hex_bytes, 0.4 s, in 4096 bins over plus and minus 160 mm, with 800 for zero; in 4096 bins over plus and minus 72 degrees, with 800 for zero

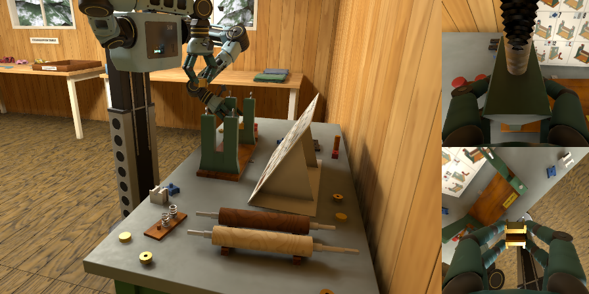R -69 159 1068, 0 100 0, -88 0 -47, 27, tips 19 -22 130, 19 22 130, -19 22 130, -19 -22 130. L 66 354 1274, 81 53 -24, -28 0 -96, 47, tips 19 32 130, 19 -31 131, -19 -25 136, -19 25 136. Base. Camera 481, 0 36 93, 100 -1 0

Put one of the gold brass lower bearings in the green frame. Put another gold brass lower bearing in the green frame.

7FF7EB7F0800800800E4D800800800800800800800800800800800800A577FB69480278A80999C8007BE80080083D8008007C67CC80083C7CC800800800
